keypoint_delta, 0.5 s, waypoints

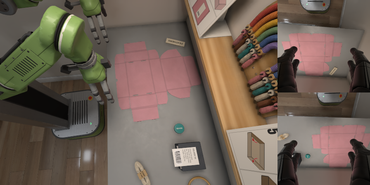R -136 470 216, 9 100 1, -14 0 99, 126, tips 18 -74 147, 18 74 147, -18 74 147, -18 -74 147. L -175 470 483, 8 100 1, -14 0 99, 126, tips 18 74 147, 18 -74 147, -18 -74 147, -18 74 147. Base. Camera 799, -2 94 35, 100 2 0

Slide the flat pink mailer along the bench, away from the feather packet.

R499622500t500500500i500500500m500500500r500500500 L500623500t500500500i500500500m500500500r500500500 B500500500
